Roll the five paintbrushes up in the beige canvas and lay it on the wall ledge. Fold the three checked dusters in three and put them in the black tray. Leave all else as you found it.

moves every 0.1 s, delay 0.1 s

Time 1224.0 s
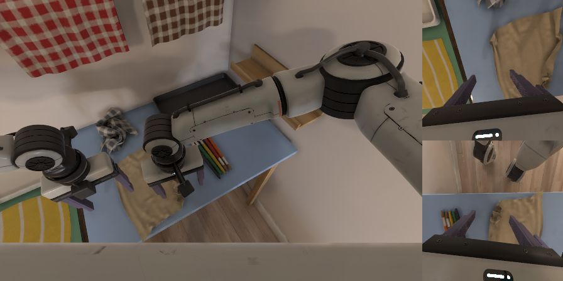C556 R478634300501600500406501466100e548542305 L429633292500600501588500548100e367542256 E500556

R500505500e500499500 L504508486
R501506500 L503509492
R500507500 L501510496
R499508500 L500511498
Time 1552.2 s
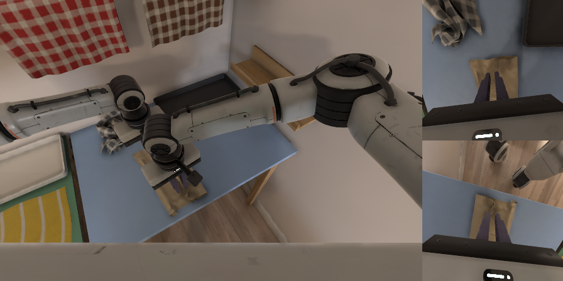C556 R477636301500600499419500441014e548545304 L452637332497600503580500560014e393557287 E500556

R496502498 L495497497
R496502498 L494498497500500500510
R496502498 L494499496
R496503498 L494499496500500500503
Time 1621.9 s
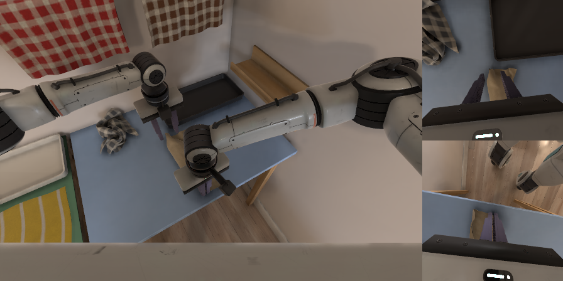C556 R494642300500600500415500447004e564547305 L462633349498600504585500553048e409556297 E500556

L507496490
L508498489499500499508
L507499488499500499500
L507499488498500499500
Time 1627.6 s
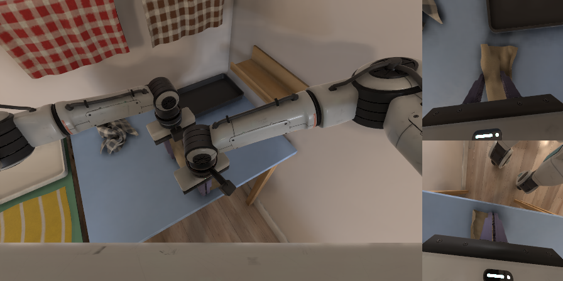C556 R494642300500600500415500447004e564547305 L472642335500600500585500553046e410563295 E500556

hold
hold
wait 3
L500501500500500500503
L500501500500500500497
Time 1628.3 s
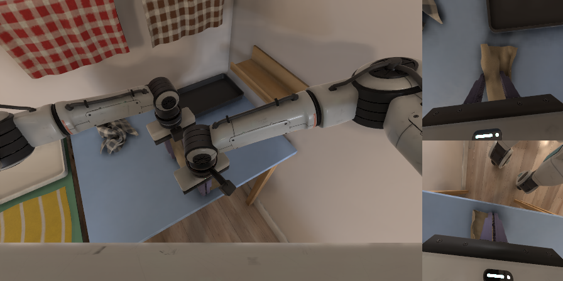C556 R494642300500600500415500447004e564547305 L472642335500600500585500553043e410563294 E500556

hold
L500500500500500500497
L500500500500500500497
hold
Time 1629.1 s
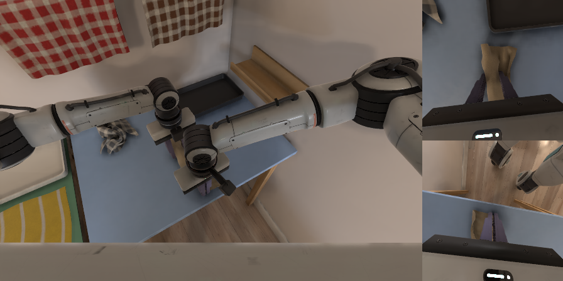C556 R494642300500600500415500447004e564547305 L472642335500600500585500553036e410563294 E500556

hold
hold
hold
hold
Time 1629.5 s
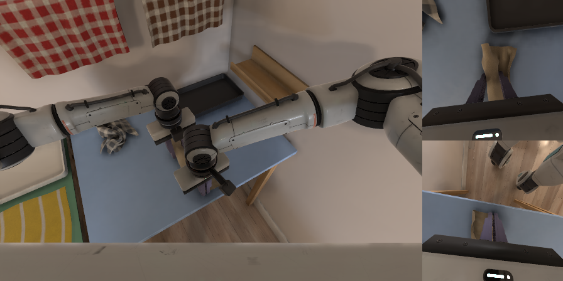C556 R494642300500600500415500447004e564547305 L472642335500600500585500553036e410563294 E500556

hold
hold
L500500500500500500497
hold
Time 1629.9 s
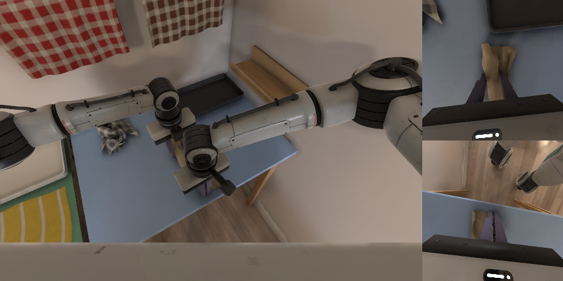C556 R494642300500600500415500447004e564547305 L472642335500600500585500553036e410563294 E500556

hold
L500500500500500500497
hold
L499500500499500500497
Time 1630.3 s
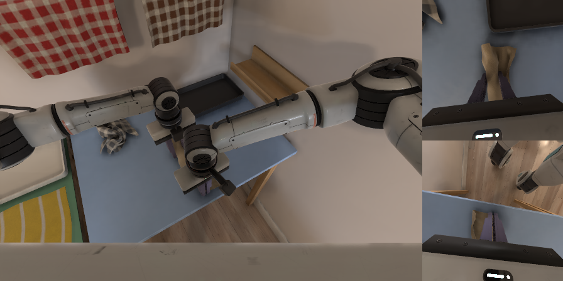C556 R494642300500600500415500447004e564547305 L472642335500600500585500553032e409563294 E500556

hold
L500500500500500500497
hold
L500501500500500500497
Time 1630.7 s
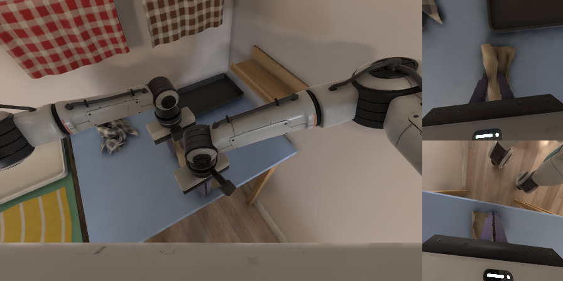C556 R494642300500600500415500447004e564547305 L472642335500600500585500553028e410563295 E500556

hold
hold
hold
hold
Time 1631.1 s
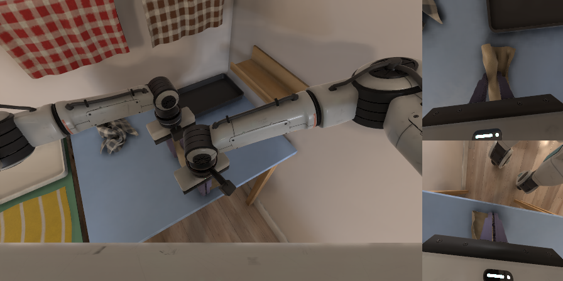C556 R494642300500600500415500447004e564547305 L472642336500600500585500553027e410563295 E500556

hold
hold
hold
hold
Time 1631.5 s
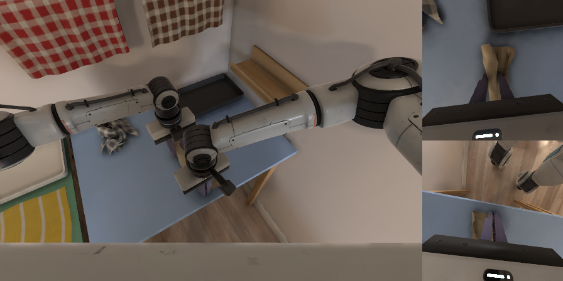C556 R494642300500600500415500447004e564547305 L472642335500600500585500553027e410563295 E500556

hold
hold
hold
hold
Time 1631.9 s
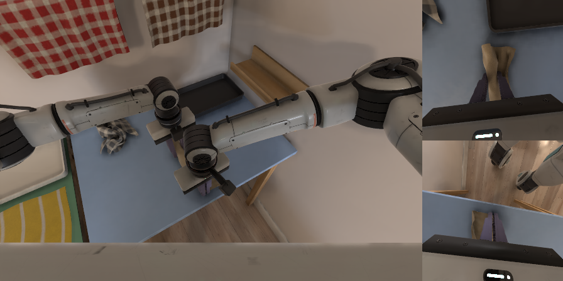C556 R494642300500600500415500447004e564547305 L472642335500600500585500553027e410563295 E500556

hold
hold
hold
hold
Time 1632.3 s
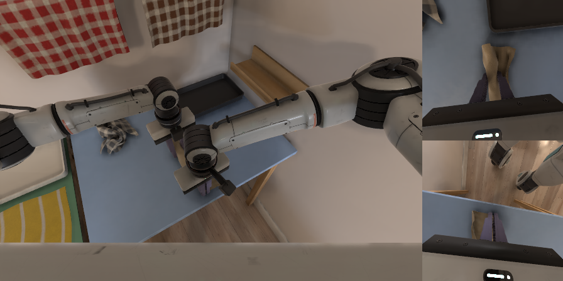C556 R494642300500600500415500447004e564547305 L472642335500600500585500553027e410563295 E500556

hold
hold
hold
R500499500 L500499500
R500497500 L500497500
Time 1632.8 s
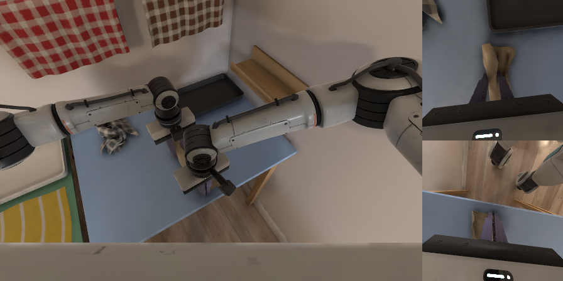C556 R494642300500600500415500447004e564547305 L472642335500600500585500553027e410563295 E500556

R500496500 L501496500
R500496500 L501496500
R500496500 L500496500500500500497
R500496500 L500496500
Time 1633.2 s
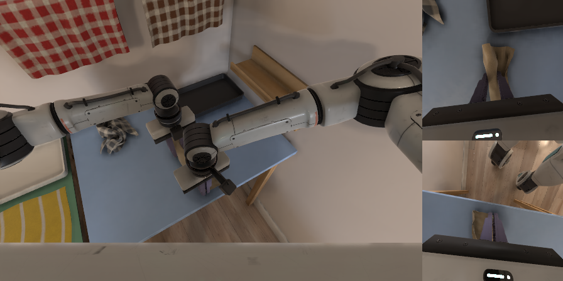C556 R494640300500600500415500447004e564546305 L472640335500600500585500553026e409562295 E500556

R499497500 L500497500
R499497500 L500497500
hold
R500499500
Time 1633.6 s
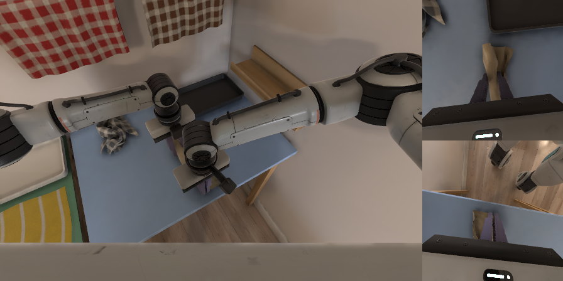C556 R494639300500600500415500447004e564546305 L472639335500600500585500553025e409562295 E500556

L500499500500500500497
hold
L500500500500500500497
hold
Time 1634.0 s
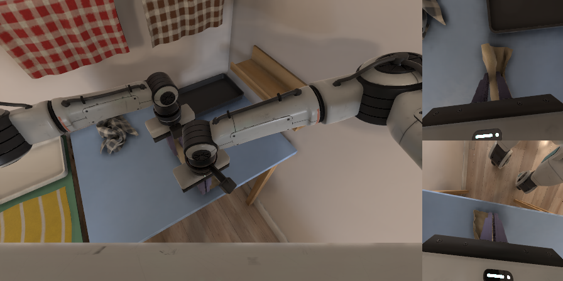C556 R494639300500600500415500447004e564545305 L472639335500600500585500553021e409561295 E500556

L500500500500500500497
hold
L500500500500500500497
hold
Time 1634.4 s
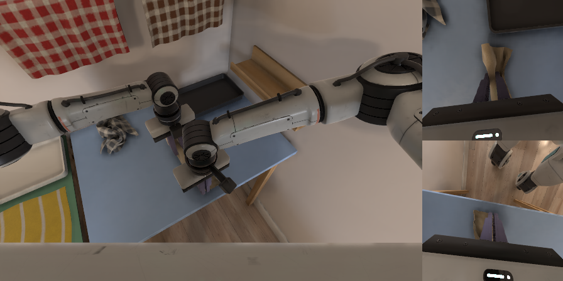C556 R494639300500600500415500447004e564545305 L472639335500600500585500553017e409561295 E500556

hold
hold
hold
hold
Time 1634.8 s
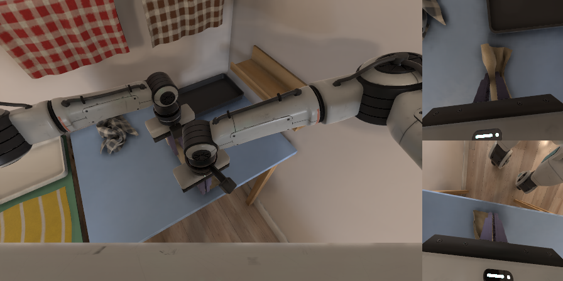C556 R494639300500600500415500447004e564545305 L472639335500600500585500553016e409561295 E500556

hold
hold
hold
hold
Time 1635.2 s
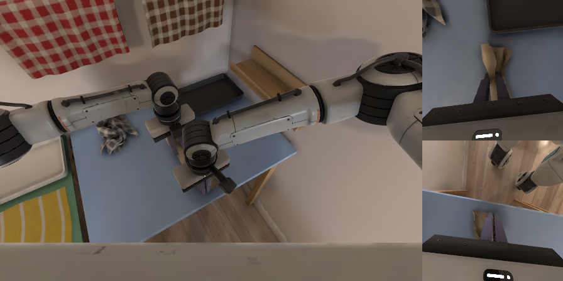C556 R494639300500600500415500447004e564545305 L472639335500600500585500553016e409561295 E500556

R500497500 L500498500
R500495500 L500496500e499494502
R500494500 L500494501
R501494500 L500494501500500500497
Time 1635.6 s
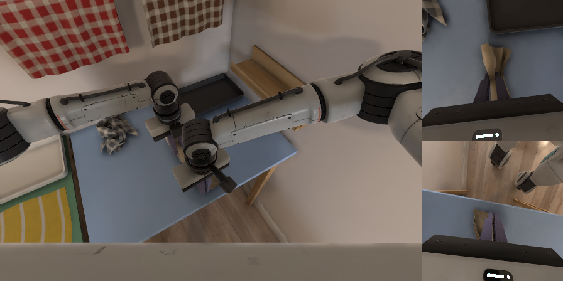C556 R494637300500600500415500447004e565545305 L472637335500600500585500553016e409560295 E500556

R501495501 L500494500
R500495501 L500494500
R500494500 L500494500
R500494499 L500495500
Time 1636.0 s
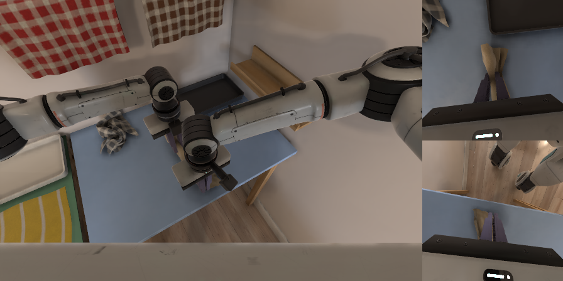C556 R494635300500600500415500447004e565544305 L472635335500600500585500553015e409559296 E500556

L500497500
hold
hold
hold
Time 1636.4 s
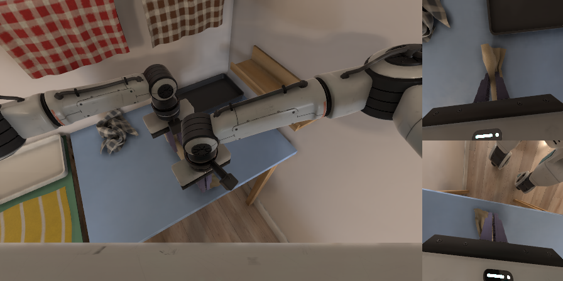C556 R494634300500600500415500447004e565543305 L472634335500600500585500553015e408558296 E500556

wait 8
R499499501 L499499500
R498499501501499500500 L498499500
R498498502501499499500 L497498501501499499500
R497497502501498498500 L496497501501498499500
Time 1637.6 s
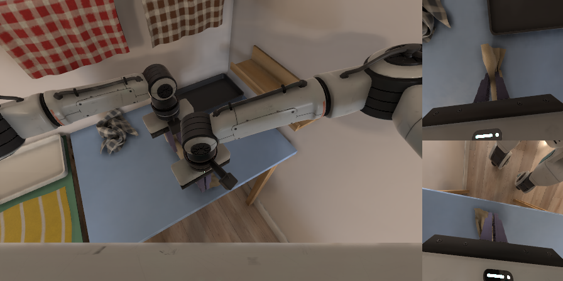C556 R494633301500600500415500447004e565543305 L471634335500600500585500553015e408558296 E500556

R496497503 L494496501501498499500
R496497504501498499500 L493496502502498498500
R496496504502498498500 L493496502502498498500
R495496503502498498500 L493497501501498498500
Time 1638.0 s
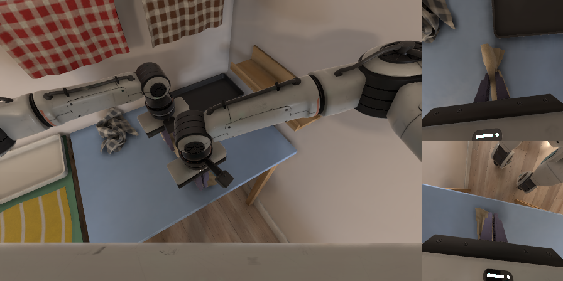C556 R492632302502600502417503445004e562542306 L469632336503600502583497556015e404558294 E500556

R496496503501498498500 L494496501501498498500
R496496504501498498500 L494496501501498498500
R495496504502498498500 L494496502501498498500
R495496503502498498500 L493496502501498498500
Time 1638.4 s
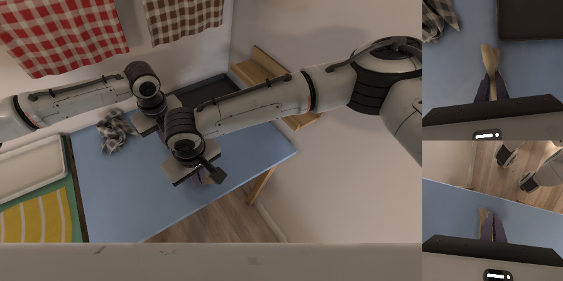C556 R490630303505600504419507442004e558540306 L466630337506600504581493558015e400557292 E500556

R496496504501498498500 L493496501501498498500
R496496504501498499500 L493496501501498499500
R495497503502498499500 L493497502502498499500
R495497503502498498500 L494496502502498498500
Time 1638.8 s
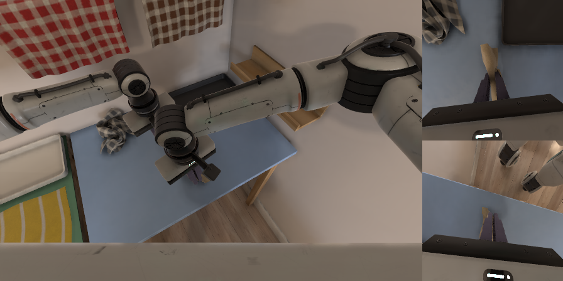C556 R488629305508599506421510440004e555539306 L463629337508600506579490560015e397557290 E500556

R496497503501498498500 L494497501501498498500
R497497503501498499500 L495497501
R498498502 L497498501500499499500
R499498501
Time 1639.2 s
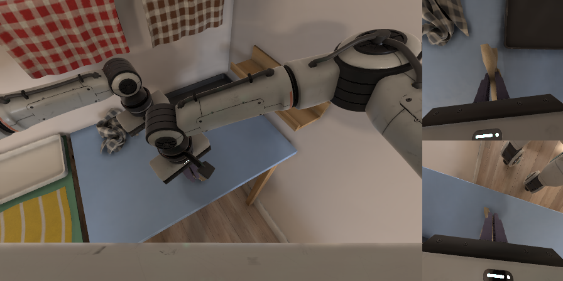C556 R487627306510599509423513438004e551538306 L461627338510599508577487562015e394556288 E500556

R499499500500500499500 L499500500
hold
hold
hold
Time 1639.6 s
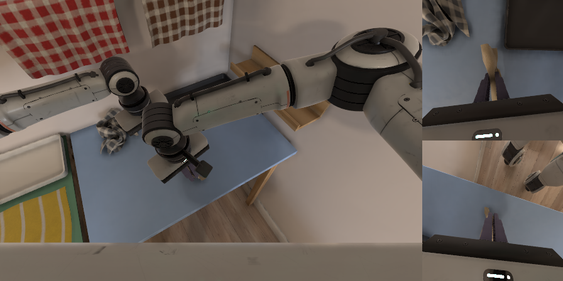C556 R486627306511599509423514438004e550538306 L460627338511599508577486563015e393556287 E500556

L500500500501500500500 B500500496
B498500483
B496500465
R501500500 L502499500 B494500450
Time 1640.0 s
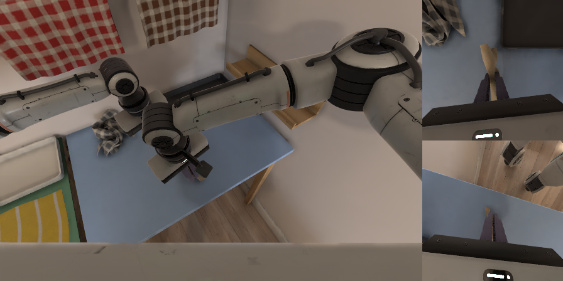C555 R488621309511599509422514439004e551532308 L463621342511599509578486561015e393550291 E500556

L502499500 B493500440
R501500500 B493501437
B493501440
L500500500 B494500448
